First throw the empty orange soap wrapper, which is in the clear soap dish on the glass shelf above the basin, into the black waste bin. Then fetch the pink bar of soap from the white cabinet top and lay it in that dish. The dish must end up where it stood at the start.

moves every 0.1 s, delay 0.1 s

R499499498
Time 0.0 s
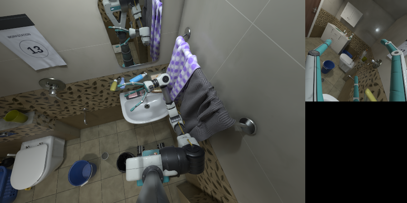C563 R458666343411507455454486588175t500404700i583548700m417548700e549724318 E493563

hold
R494502495t500506500i495497500m505497500
R486508489498499500500t500512500i490494500m510494500
R477515481497499501500t500512500i490494500m510494500
R469520475496499502500t500511500i491495500m509495500
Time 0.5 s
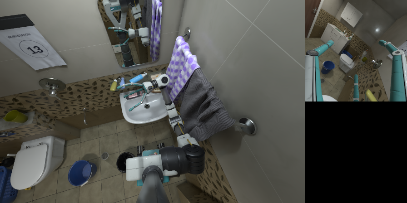C563 R456667341411507455454487588161t500413700i575543700m425543700e549724317 E493563

R464524471495499502500t500511500i490495500m510495500
R460527468494498502500t500511500i490495500m510495500
R459528466494498502500t500511500i491495500m509495500
R457529465494498502500t500511500i491494500m509494500e477521465
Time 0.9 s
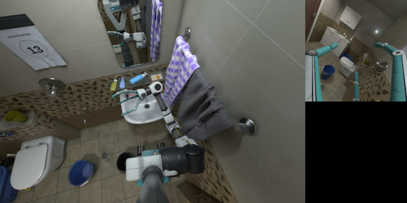C563 R444675332412501453453491588133t500428700i563537700m437537700e543731309 E493563

R458529465494498502500t500511500i491494500m509494500
R458528466494498502500t500511500i490494500m510494500
R461526469494498501500t500511500i490494500m510494500
R465524472495499501500t500511500i490494500m510494500
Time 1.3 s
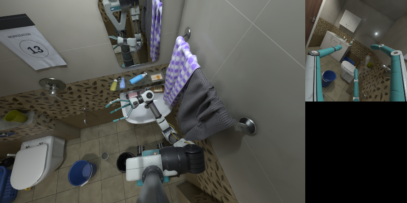C563 R428686319413495450450497587101t500444700i550529700m450529700e534739295 E493563

R471520476496499501500t500511500i490494500m510494500
R477516480497499501500t500512500i490494500m510494500
R484510486t500512500i490494500m510494500
R491505493499500500500t500512500i489494500m511494500
